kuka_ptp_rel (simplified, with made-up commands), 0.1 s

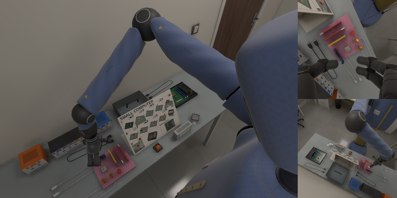R joints 104 1 -121 107 -51 4 52, 610 184 207, 0 10 -100, -78 62 6, 45, tips 0 -35 159, 15 33 160, -15 33 160. Torso joints 850. Base. Camera 135 196 1065, 52 -42 -74, -65 -76 -3

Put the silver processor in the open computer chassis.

PTP_REL {A1 -1.22, A2 -1.39, A3 -0.52, A4 -1.41, A5 -1.01, A6 -0.28, A7 3.68}
GRIP(45.5)
